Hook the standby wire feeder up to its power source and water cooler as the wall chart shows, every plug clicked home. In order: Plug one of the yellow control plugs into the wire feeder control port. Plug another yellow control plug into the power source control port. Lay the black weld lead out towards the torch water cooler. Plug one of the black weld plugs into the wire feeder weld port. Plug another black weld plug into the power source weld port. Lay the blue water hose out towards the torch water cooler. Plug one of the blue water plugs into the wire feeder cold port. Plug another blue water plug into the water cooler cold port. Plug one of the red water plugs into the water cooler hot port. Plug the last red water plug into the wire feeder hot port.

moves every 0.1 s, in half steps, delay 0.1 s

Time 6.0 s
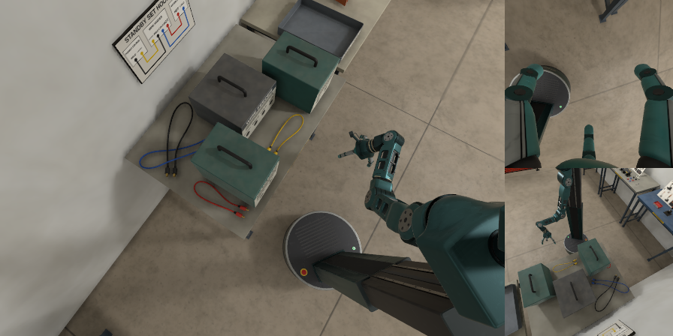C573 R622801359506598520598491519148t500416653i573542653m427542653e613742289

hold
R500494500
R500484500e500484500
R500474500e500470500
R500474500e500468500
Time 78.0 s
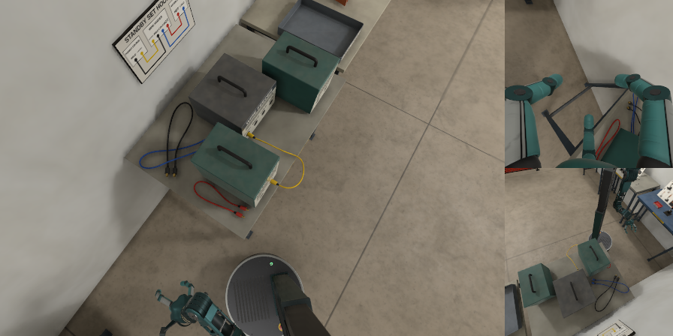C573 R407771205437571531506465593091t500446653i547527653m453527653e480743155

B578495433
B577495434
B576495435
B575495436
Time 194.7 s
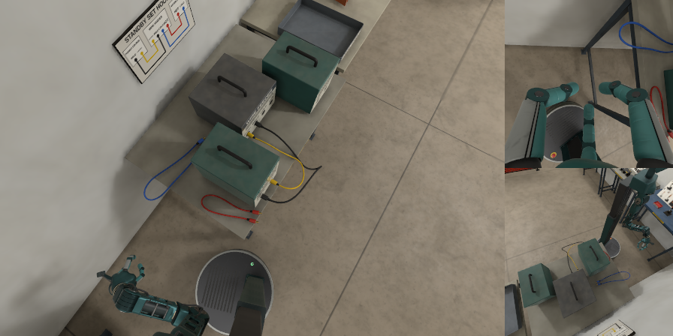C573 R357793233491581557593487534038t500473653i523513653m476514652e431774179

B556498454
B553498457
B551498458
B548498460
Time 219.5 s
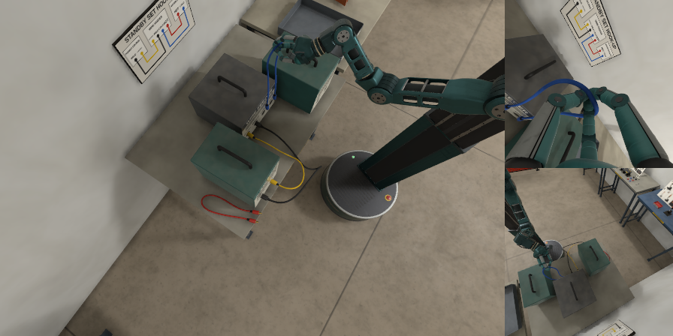C573 R515698431421537549531454583000t500494653i506503652m495503651e613703386

R473508519498502495500
R476506516497502497500
R481506514
R488504508
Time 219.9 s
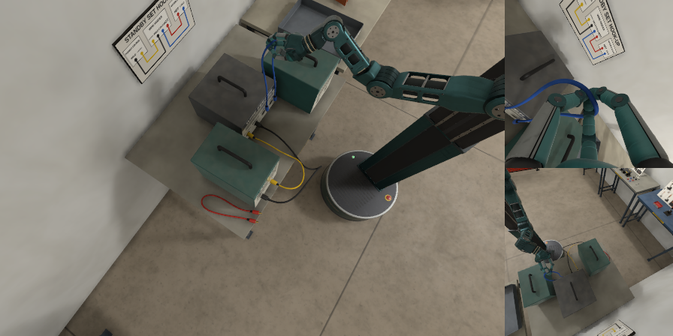C573 R509700434423540550530454584000t500494653i506503652m495503651e610697388

hold
R501500498501500498500
R503498499
R501498498500500500500
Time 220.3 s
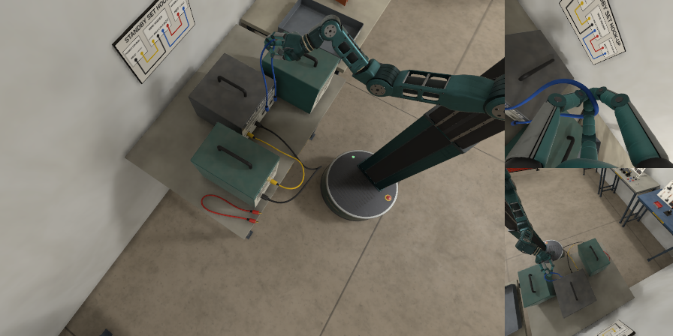C573 R509701435423541550530454584000t500494653i506503652m495503651e609696388

hold
hold
hold
hold
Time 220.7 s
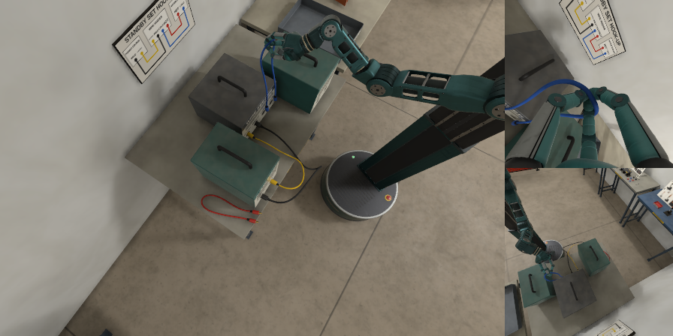C573 R509700435423541550530454584000t500494653i506503652m495503651e609696388

hold
hold
R501504498
R505522487498500499500
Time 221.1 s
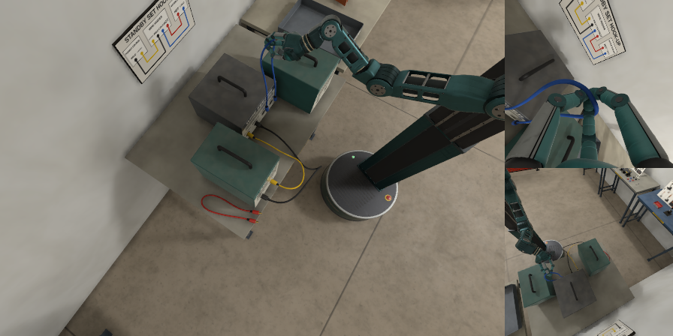C573 R509701435423541550530454584000t500494653i506503652m495503651e609696388

R509544473499500497500
R516564461499500497500
R524568452499500497500
R544562447497500497500
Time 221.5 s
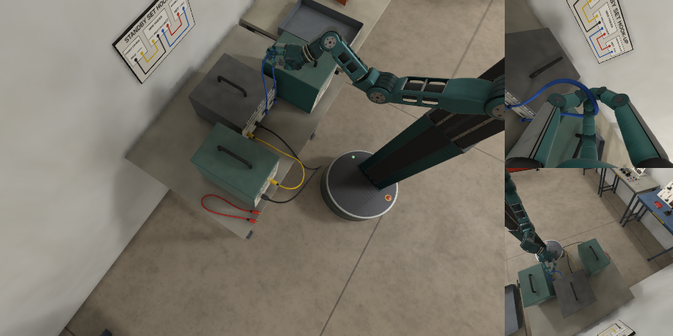C573 R512712427424543549529455584000t500494653i506503652m495503651e613707383

R561548443
R575534445
R581528447
R581526447
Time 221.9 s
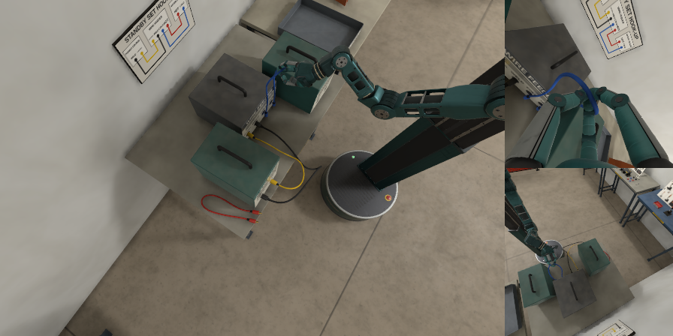C573 R526720416424544549529455585000t500494653i506503652m495503651e624722375

R578530448499500497500
R578536448
R577540450499500497500
R576544452497502497500
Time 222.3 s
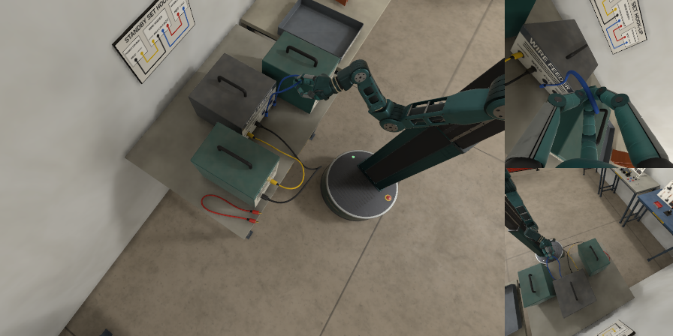C573 R543727405425545548528455585000t500494653i505503652m495503651e638733367

R575544451
R574548453497500497500
R571552454498500495500
R568558457498500495500
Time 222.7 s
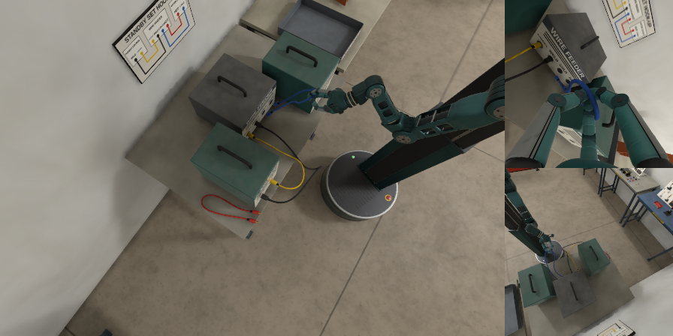C573 R560739394427548548527456586000t500494653i505503652m495503651e653741358

R564560455498500495500
R563562457496500494500
R563564459496500494500
R561568463494500493500
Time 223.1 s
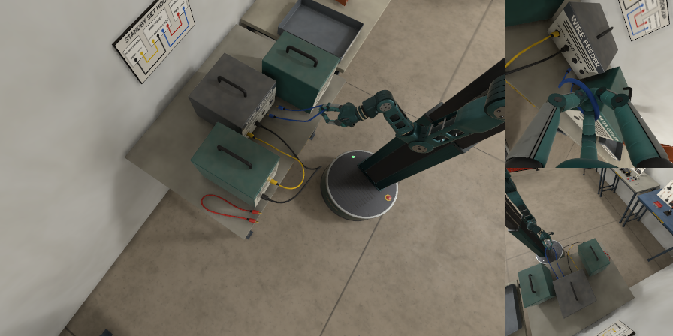C573 R572750386428552547526457587000t500494653i505503652m495503651e670744349

R558570464495500491500
R554574464494500489500
R549580466492500488500
R545580469490500487500
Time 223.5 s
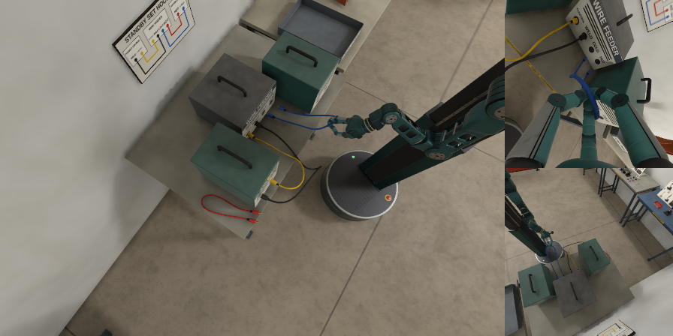C573 R583766379432559544523460589000t500494653i505503652m495503651e684744343

R545582469491500485500
R545584471489500485500
R541586474489500485500
R535588478488500482500
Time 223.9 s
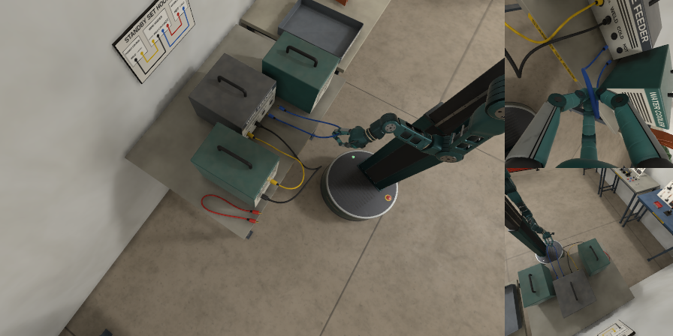C573 R592784373439568540519464591000t500494653i505503652m495503651e692742340

R530590480489498480500
R525590482488498482500
R524592484488500482500
R521594485486500481500
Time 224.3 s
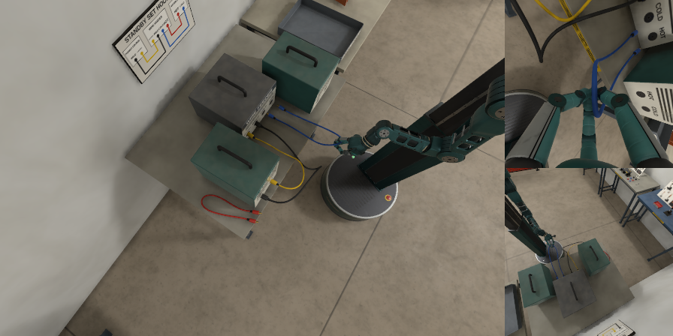C573 R598803369448579533514469594000t500494653i505503652m495503651e691742340

R518596488487500479500
R514596493487500479500
R509594493488500482500
R506584496489500485500
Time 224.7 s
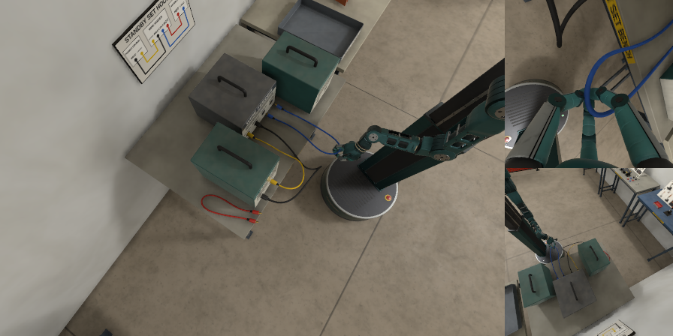C573 R602824366460588526511476597000t500494653i505503652m495503651e683744344

R503572497491500485500
R503556497492500488500
R503542497493500491500
R503524499
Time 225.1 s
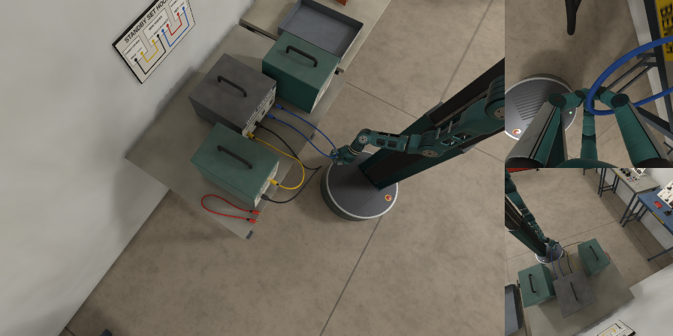C573 R603836365468592521509481598000t500494653i505503652m495503651e674744348

hold
hold
hold
hold
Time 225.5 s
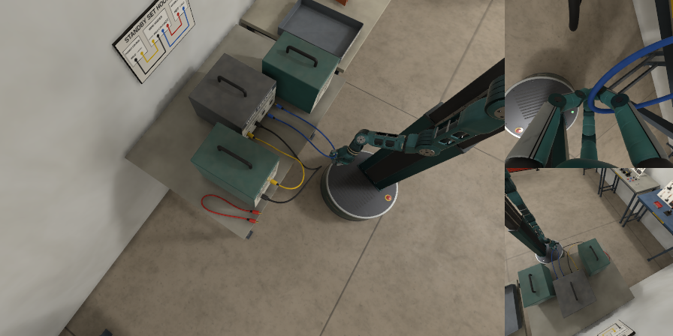C573 R603838365468593520509482598000t500494653i505503652m495503651e673744348

Rt500530479i466480468m531482471
R501498498t500519486i476486479m522487481
R502498496500502500500t500498496i497498494m501499495
R502498494t500483500i514508500m486508501
R502498494500504500500t500482501i516509501m484509502
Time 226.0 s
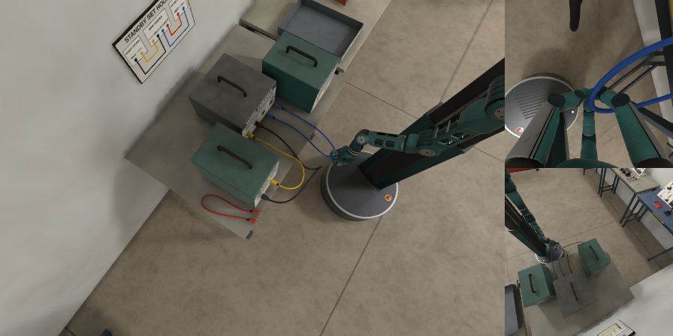C573 R603837365469593521510482598000t500492651i506504651m493504649e673744348

R502498494
R502500494500504500500
R500498494500504500500
R500498494500504500500
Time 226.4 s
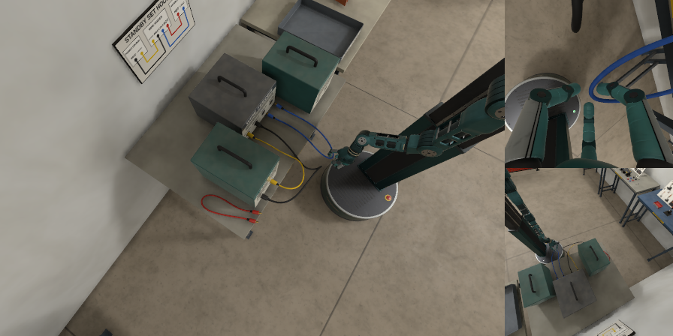C573 R604837364469593521512482598032t500475653i521512653m479512652e675744347

R502498494
R502500496
hold
hold
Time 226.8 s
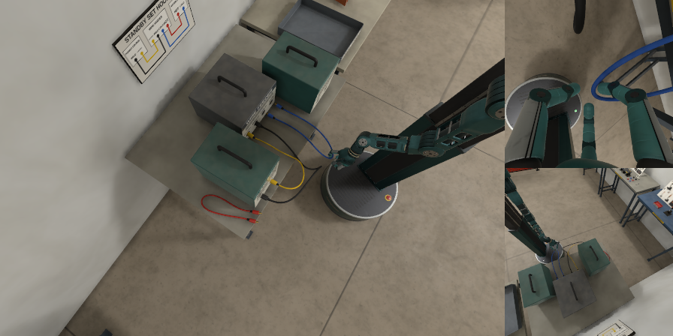C573 R604837363469593522513481597033t500475653i522513653m478513652e675744347

hold
R500468500
R500434500
R497406501502496505500
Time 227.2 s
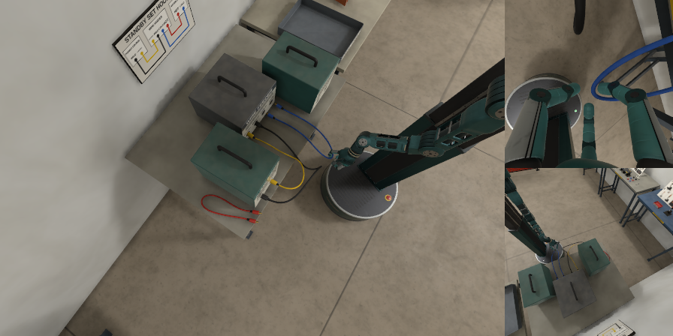C573 R604830363469593522513482597033t500475653i522513653m478513652e679744346

R493394501506492511500
R480392500506488516500
R462396502508488516500
R440406503508488516500
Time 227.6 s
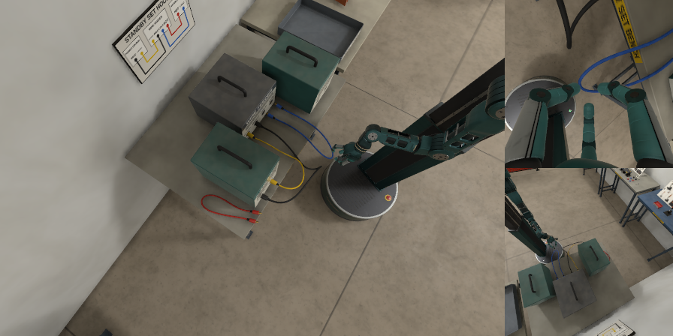C573 R601811363460589522509479597033t500475653i522513653m478513652e685743343

R421414502506486516500
R410424502506486516500
R406430502506486516500
R404436501506488516500
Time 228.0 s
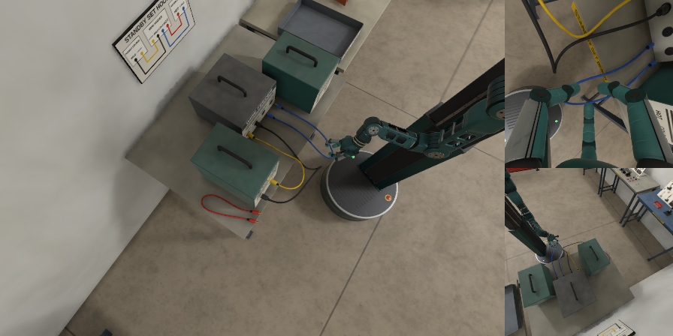C573 R584794363449583523502475597033t500475653i522513653m478513652e675744347

R404440501506488516500
R402442501508488516500
R402442502508486516500
R408446503506488516500
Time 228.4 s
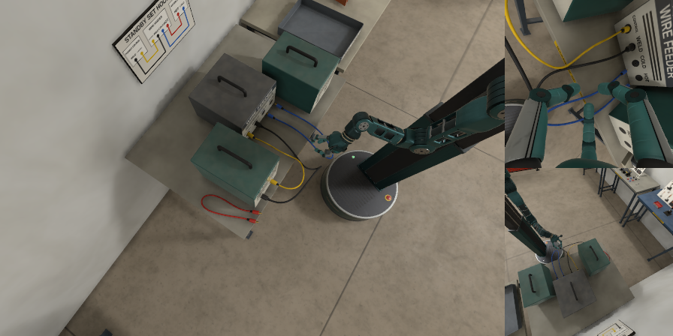C573 R564781364438575522497469595033t500475653i522513653m478513652e660743351

R421454502505490513500
R452472500503492508500
hold
hold
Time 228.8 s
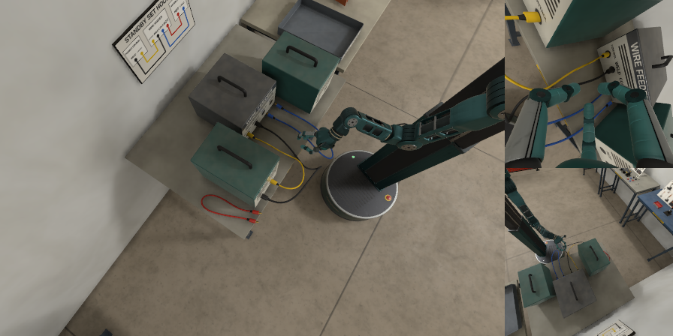C573 R550773364431570520493466594033t500475653i522513653m478513652e651741353

hold
hold
B501500499
B505500491
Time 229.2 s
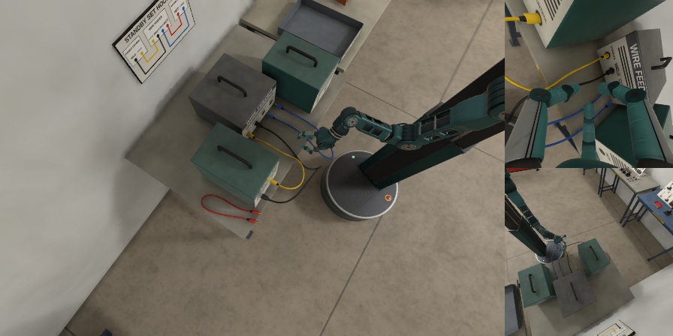C573 R550773364431569520493466594033t500475653i522513653m478513652e651741353

B512500476
R497500501 B521499458
R496502500500502500500 B529499444
B534498435
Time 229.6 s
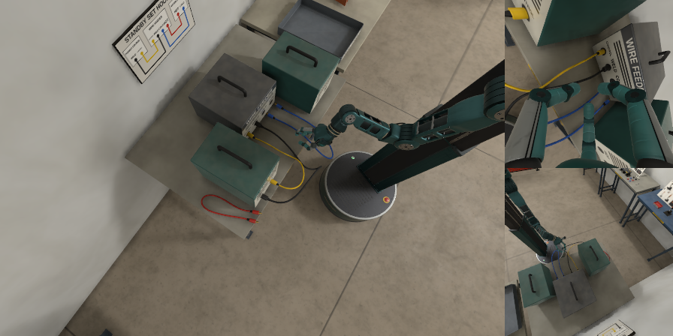C573 R547772373432569526501466594033t500475653i522513653m478513652e644741353

R496504500 B537498430
B537498430
B533498436
R502498501 B527498446
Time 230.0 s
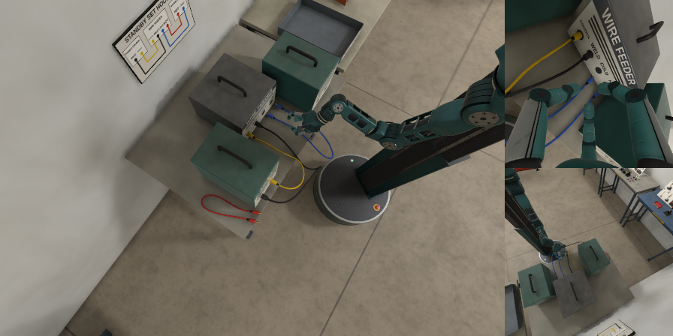C573 R538773394439569539520466592033t500475653i522513653m478513652e631741355

B520499461
B512499479
R503498497
hold
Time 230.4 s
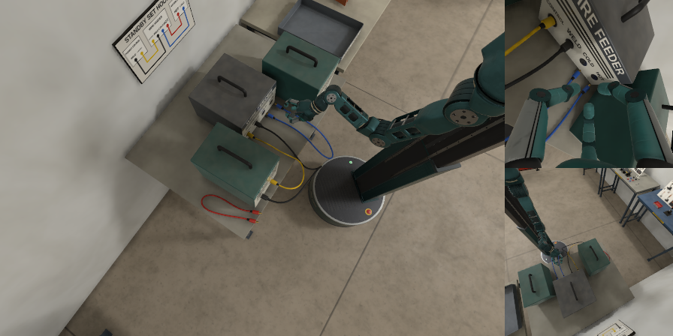C573 R536773405444569545529466589033t500475653i522513653m478513652e626741357

R503498497
hold
hold
hold
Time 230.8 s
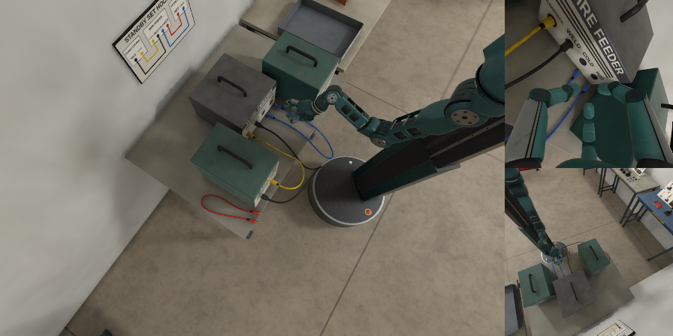C573 R537773404443569545529466590033t500475653i522513653m478513652e626741357

R498504499
R500514500e500516500
R503530499e500532500
R502546501e500544500
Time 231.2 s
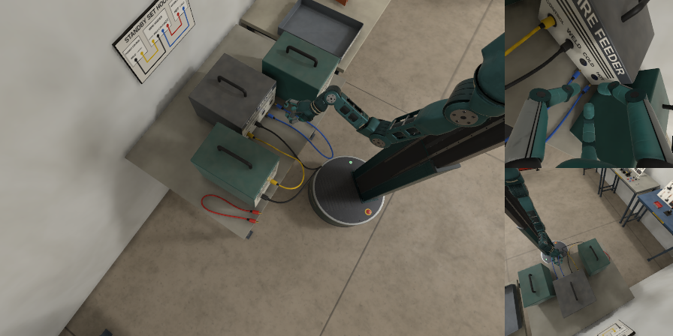C573 R536775404443569545529466590033t500475653i522513653m478513652e626744357

R500556500e503546499
R498554499e501546498
R500548500e500544500
R500540500e500542500
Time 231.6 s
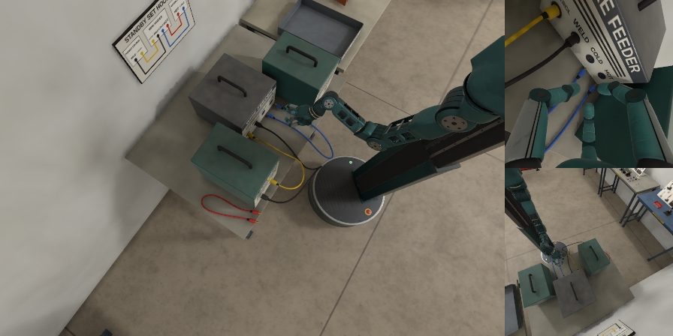C573 R536787404443569545529466589033t500475653i522513653m478513652e627753356

R500540500e500542500
R500540500e500542500
R500540500e500542500
R500532500e499542502
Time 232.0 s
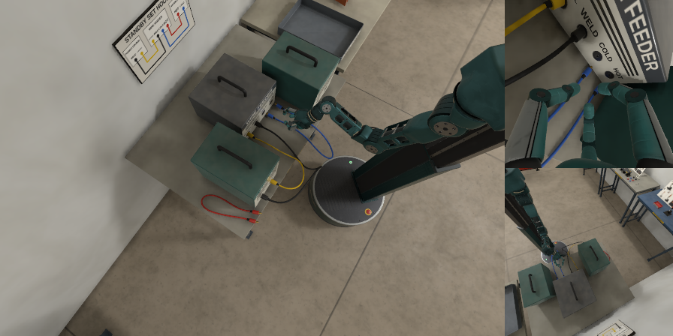C573 R536795404443569545529466589033t500475653i522513653m478513652e627762357

R500518500e497530501
hold
hold
hold
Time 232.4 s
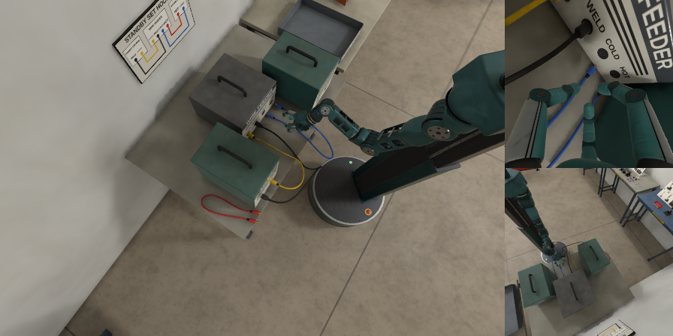C573 R536798404443569545529466589033t500475653i522513653m478513652e626766357

hold
R478514510503496503500
R453528524508492508500
R436540534511488511500
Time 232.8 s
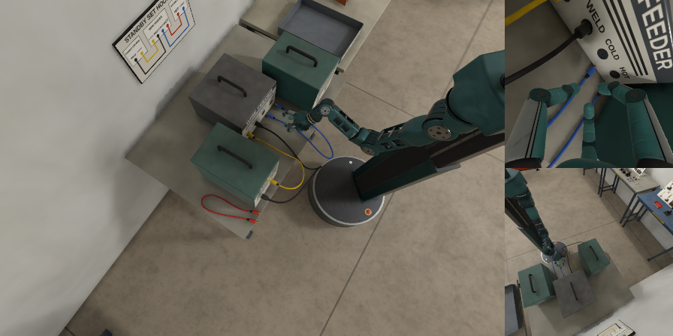C573 R533799406441568545528465589033t500475653i522513653m478513652e624765359

R433546535512486512500
R450552527511488509500
R470550514508492508500
R490532504
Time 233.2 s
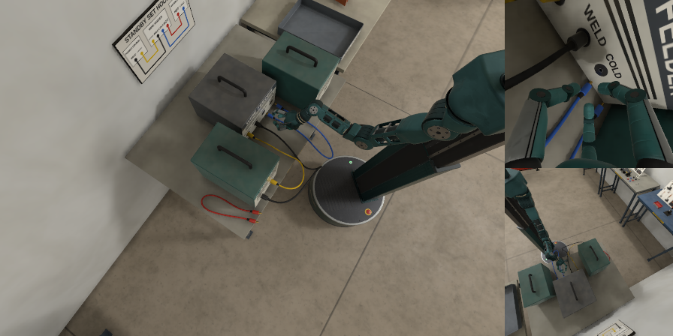C573 R521809412433560544523460589033t500475653i522513653m478513652e617762364

R499512502
hold
hold
R491504527
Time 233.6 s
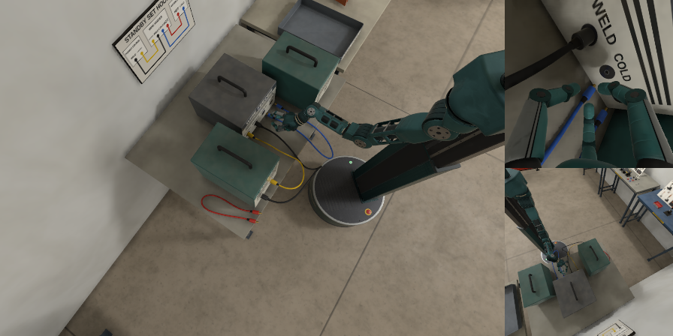C573 R521812413432559544523460589033t500475653i522513653m478513652e617761364

R485510552
R487526553
R492542536
R498542516501502498500
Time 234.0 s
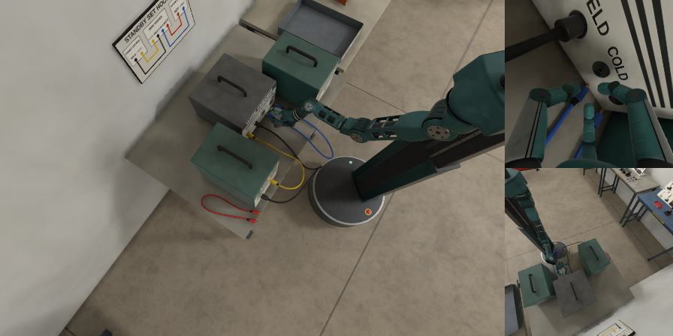C573 R518817422432559544523460589033t500475653i522513653m478513652e610756372

R500534504t500503500i497498500m502499500
R502522496t500509500i492495500m507496500
R501510498t500512500i489494500m510494500
R500508500498500499500t500505500i495497500m509495500
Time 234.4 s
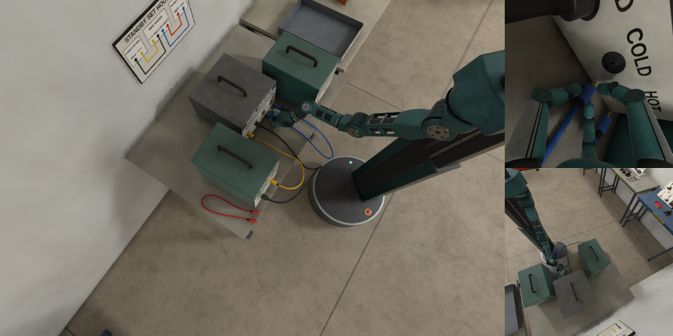C573 R518822422433559545524459588020t500482653i516509653m483510653e608754374

R499508502i497498499m501499499
Rt500506496i494497496m507496495
Rt500512494i488493493m513492492
Rt500515492i485491490m518490490
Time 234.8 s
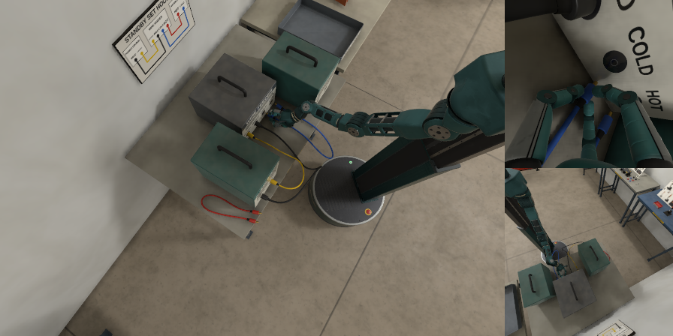C573 R518822422433559545524460588016t500483652i510506651m483510652e607753374

Rt500515493i488493492
hold
hold
R504496495
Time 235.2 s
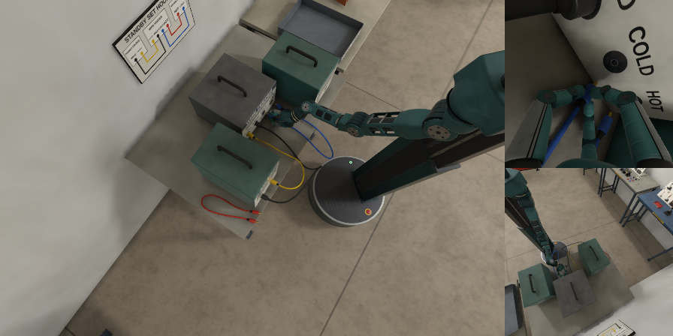C573 R518822422432558545524459588014t500484652i509505650m484509652e607753374

R510480491
R516462487500500500500i490494494
R518448484503500503500t500510496i497498499m513492494
R512450472503500503500t500511495m514491493
